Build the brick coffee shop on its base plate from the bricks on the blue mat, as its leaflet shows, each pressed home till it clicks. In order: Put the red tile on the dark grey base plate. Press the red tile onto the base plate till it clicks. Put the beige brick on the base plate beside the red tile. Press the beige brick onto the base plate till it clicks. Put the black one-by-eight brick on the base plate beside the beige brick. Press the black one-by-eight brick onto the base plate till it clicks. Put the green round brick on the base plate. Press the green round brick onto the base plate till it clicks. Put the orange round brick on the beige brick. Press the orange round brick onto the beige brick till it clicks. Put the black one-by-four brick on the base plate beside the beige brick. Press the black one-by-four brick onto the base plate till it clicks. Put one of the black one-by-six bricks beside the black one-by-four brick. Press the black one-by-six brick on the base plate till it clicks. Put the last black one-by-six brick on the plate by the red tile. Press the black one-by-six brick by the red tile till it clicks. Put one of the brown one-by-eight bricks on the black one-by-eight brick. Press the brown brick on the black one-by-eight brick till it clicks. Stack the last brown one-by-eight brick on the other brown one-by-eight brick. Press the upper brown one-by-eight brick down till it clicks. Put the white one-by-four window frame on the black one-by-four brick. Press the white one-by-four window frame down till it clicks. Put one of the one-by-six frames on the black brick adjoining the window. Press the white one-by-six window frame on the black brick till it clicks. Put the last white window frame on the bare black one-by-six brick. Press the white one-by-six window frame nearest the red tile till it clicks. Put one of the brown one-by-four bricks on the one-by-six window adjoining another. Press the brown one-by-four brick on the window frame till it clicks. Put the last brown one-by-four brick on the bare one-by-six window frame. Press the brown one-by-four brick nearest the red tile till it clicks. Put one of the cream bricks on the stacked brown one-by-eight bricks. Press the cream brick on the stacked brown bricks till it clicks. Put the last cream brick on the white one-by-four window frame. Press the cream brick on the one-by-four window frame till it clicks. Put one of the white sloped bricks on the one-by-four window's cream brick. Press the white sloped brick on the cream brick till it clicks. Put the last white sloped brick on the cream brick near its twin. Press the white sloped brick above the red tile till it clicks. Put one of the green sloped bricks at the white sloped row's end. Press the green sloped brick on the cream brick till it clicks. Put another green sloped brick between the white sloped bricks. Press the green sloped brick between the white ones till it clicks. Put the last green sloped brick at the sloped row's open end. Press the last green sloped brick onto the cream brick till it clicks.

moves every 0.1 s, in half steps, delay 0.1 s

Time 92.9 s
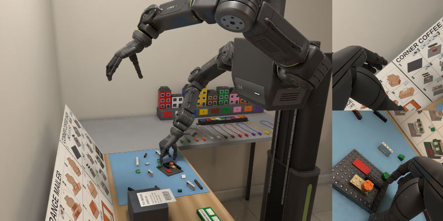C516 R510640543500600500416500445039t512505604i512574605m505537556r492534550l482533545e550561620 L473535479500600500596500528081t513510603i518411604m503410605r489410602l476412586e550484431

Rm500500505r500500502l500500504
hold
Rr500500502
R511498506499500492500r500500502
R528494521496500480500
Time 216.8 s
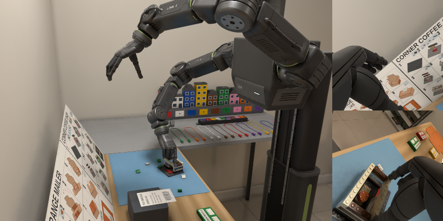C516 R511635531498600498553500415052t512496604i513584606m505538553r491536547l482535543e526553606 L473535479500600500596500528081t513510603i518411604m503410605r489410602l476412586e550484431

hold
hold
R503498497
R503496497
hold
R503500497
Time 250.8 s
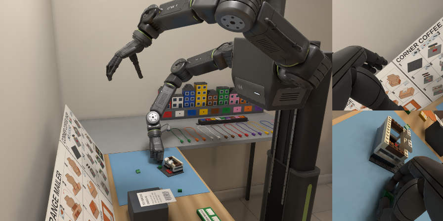C516 R500648552500600500523500403006t514525590i515551592m505536563r492534555l482533550e527550609 L473535479500600500596500528081t513510603i518411604m503410605r489410602l476412586e550484431

Rt501504499i501496498
Rm500500497l501500498
Rm500500497r500500498l500500498
Rt500504499r500500498l500500498
Rm500500497r499500498l500500498
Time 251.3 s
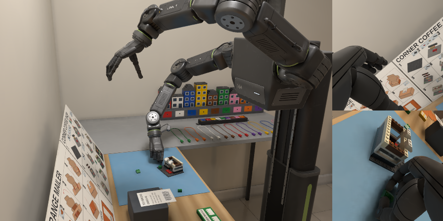C516 R500648552500600500523500403005t515526590i516550591m505537558r492534551l482533546e527550609 L473535479500600500596500528081t513510603i518411604m503410605r489410602l476412586e550484431

R502500499
Ri500496498m500500498r500501498l500501499
hold
Rm500501498l500501499
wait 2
R503474497500506500500
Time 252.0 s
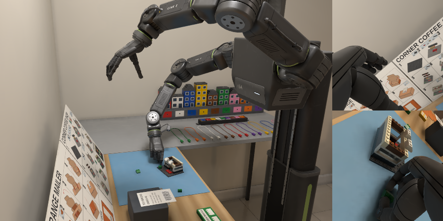C516 R500648552500600500523500403006t514526590i515550591m505537554r492535549l482534544e527550609 L473535479500600500596500528081t513510603i518411604m503410605r489410602l476412586e550484431

R503448492500516500500
R507430486503534501500
R513432479502550499500
R514448477500554500500
R512466477498550501500
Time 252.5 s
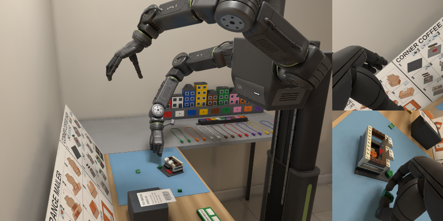C516 R500638550500600501503501400006t514526590i515550592m505538554r492535549l482534544e529543614 L473535479500600500596500528081t513510603i518411604m503410605r489410602l476412586e550484431

R508478479500546500500e485464495
R511484480499542498500e490474498
R512486477497538499500e510502509
R513488479497536499500e533530521
R512490482498536501500e541542524
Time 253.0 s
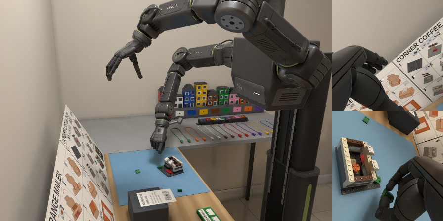C516 R502633545500600500470501405006t514526590i515550592m505538554r492535549l482534544e531538616 L473536479500600500596500528081t513510603i518411604m503410605r489410602l476412586e550484431

R509492485500544500500e541546520
R509496481501556502500e539550514
R509498475501566502500
R509498470499574503500
R509500470499572503500
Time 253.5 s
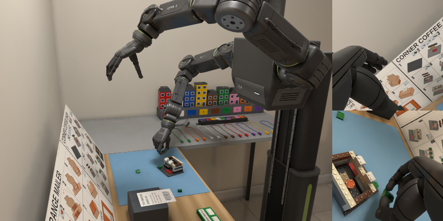C516 R504633542501600501439501421006t514526590i515550592m505538554r492535549l482534544e537546619 L473535479500600500596500528081t513510603i518411604m503410605r489410602l476412586e550484431

R511504474499564503500
R509506481499548503500
hold
hold
hold
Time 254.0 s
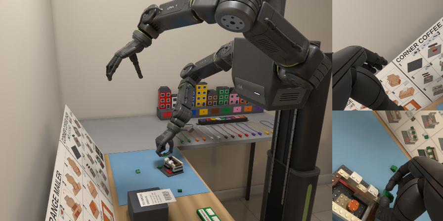C516 R506634538500600500415500448006t514526590i515550592m505538554r492535549l482534544e539556616 L473535479500600500596500528081t513510603i518411604m503410605r489410602l476412586e550484431

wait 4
R503500497
hold
hold
hold
R504502500493498503500
R504504500487496505500
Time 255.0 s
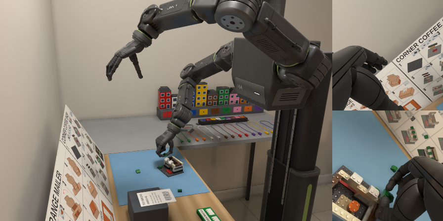C516 R506634537500600500415500448006t514526590i515550592m505538554r492535549l482534544e539556616 L473535479500600500596500528081t513510603i518411604m503410605r489410602l476412586e550484431

R504510500487496505500
R504512498
R504512498
R503510497
R503506497
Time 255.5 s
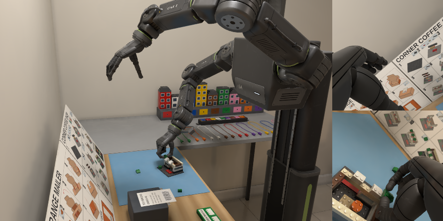C516 R506636537497600493416494447006t514526590i515550592m505538554r492535549l482534544e541557617 L473535479500600500596500528081t513510603i518411604m503410605r489410602l476412586e550484431

R503504497
R504502498
R504502498
hold
hold
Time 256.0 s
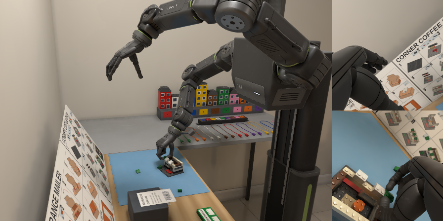C516 R506637537497600494416494447006t514526590i515550592m505538554r492535549l482534544e541558617 L473535479500600500596500528081t513510603i518411604m503410605r489410602l476412586e550484431

R502502499t500502499i501498499
Rt500500501i500499500
R502500499t500499500i500501500
Rt500498500i500502500
R502496499t500497500i500503500
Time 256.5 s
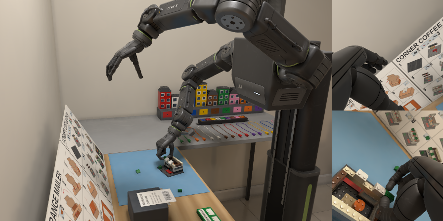C516 R506637537497600494416494447006t514525590i515551592m505538554r492535549l482534544e541558617 L473535479500600500596500528081t513510603i518411604m503410605r489410602l476412586e550484431

R502492499t500496500i500504500
R504480498t500495500i499506500m500499503r500500502l500500501
R504472498t500497500i499505500m500499506r500498503
R502476499m500499506r500498503l500499505
Rm500500505r500498503
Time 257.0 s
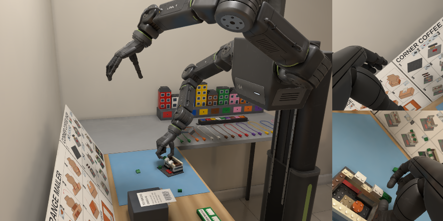C516 R506634537497600494416494447014t514520590i514558592m505536558r492534551l482534545e541556618 L473535479500600500596500528081t513510603i518411604m503410605r489410602l476412586e550484431

Rm500500503r500500502
hold
Rm500500501r500500501
Rr500500501l500500501
Rt500505500i500495500r499501502
R503496501504500498500
R503496501506500498500i501495500r500501501
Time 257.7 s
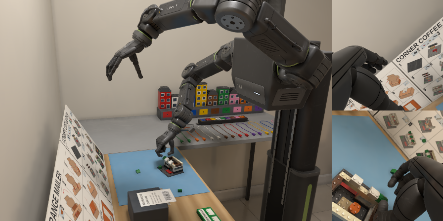C516 R506634537497600494416494447014t514521590i514557592m505536562r492533554l482533550e541556618 L473535479500600500596500528081t513510603i518411604m503410605r489410602l476412586e550484431

R503496503507500497500i501495500
R503498503507502497500t500501500i501495500
Rt500502500i500495500
R503498501506502498500t500503500i500495500
R503500501t500503500i500495500
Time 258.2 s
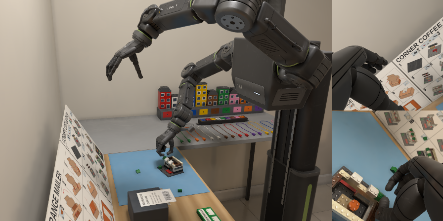C516 R506633538499600498415498447005t514526590i515549592m505536562r492534555l482533550e540556617 L473535479500600500596500528081t513510603i518411604m503410605r489410602l476412586e550484431

R503502501504500500500t500503500i501495499
R503506501t500503500i501495499
R503508501t500504500
R504508500t500504500
R504506498t500504500
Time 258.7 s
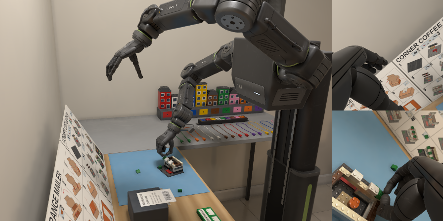C516 R506634538500600500415500447000t514530590i516543591m505536562r492534555l482533550e540556617 L473535479500600500596500528081t513510603i518411604m503410605r489410602l476412586e550484431

R504506498t500504500
R504508500t500505500
R504512500t501502499i500499500
R502514499t501503498i500497499m500500498r500500498l501500498
R502514499m500500497
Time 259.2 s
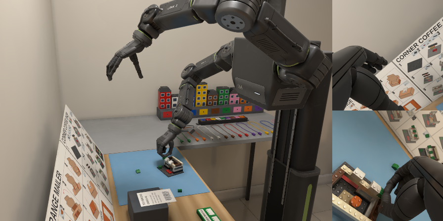C516 R506635538499600500415500447000t514533591i516542590m505536562r492534555l482533550e540557617 L474535479500600500596500528081t513510603i518411604m503410605r489410602l476412586e549484431

R502508499r500500497
R502502499m500500497l500500498
R502494499r500500498l500500498
R501486497m500500498r500500498l500500498
R501484497m500500498l500500498e491488499
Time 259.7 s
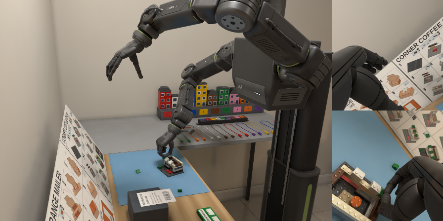C516 R506635538500600500415500447000t514532590i516541590m505536558r492534552l482533547e540557617 L473536479500600500596500528081t513510603i518411604m503410605r489410602l476412586e549484431

Rm500501498r500501498e491490499
Rl500501499
hold
hold
R502498499
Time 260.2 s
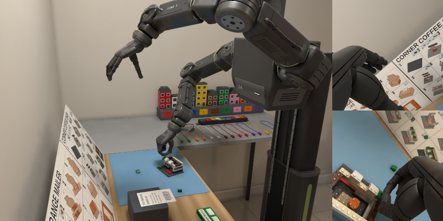C516 R506633538500600500415500447000t514533590i516542591m505537556r492535550l482534545e539555617 L473535479500600500596500528081t513510603i518411604m503410605r489410602l476412586e550484431

hold
Rr499500500
R502498499m500500501
Rr500500501l500500501
Rr500500501
R502498499t500502499i500499499
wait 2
R491496495500486500500t500500499i500501500m500499501l501499500
R480492489500470500500t500494500i499508501m500500502r500500502l500500501
R466492482500450500500t500487500i498517501
R458492479500438500500t500486500i498518500m500500502l500500501
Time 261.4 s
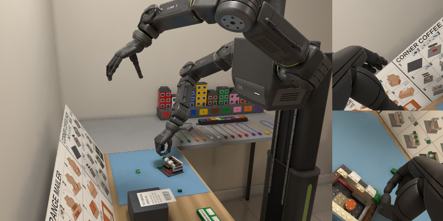C516 R504633537500600500421500439000t514530590i516546591m506537558r492534552l482534546e539554617 L473535479500600500596500528081t513510603i518411604m503410605r489410602l476412586e550484431

R453494476500430500500t499489500i498513500m500500502r500500502l500500501
R450494475500430500500i499505500m500499504l500500501
R456496478498436501500t500498500r500500502l500500501
R461498480498444501500l500500501
R463500483500450500500
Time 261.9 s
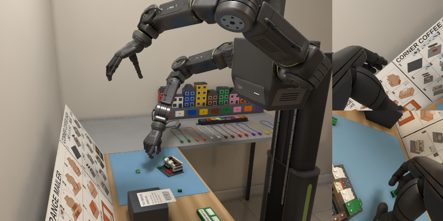C516 R494632533500600500458500409020t514517590i514561592m506536562r492534554l481534548e528547611 L473535479500600500596500528081t513510603i518411604m503410605r489410602l476412586e550484431

R461500486503450501500r500499501
R459502485501448502500
R461506480500444500500l501500501
R462510477497436499500l501499502
R457516475498432501500l500499501
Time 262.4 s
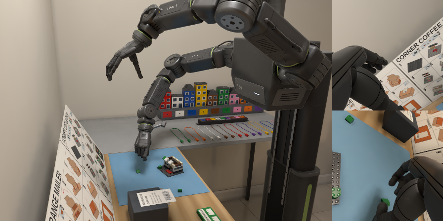C516 R485634530500600501495501400019t514517590i514561592m506536562r492534555l482534549e519543601 L473535479500600500596500528081t513510603i518411604m503410605r489410602l476412586e550484431

R454526474498430501500
R459538476498436501500
R468548481500450500500l501500500
R482548488500466500500
hold
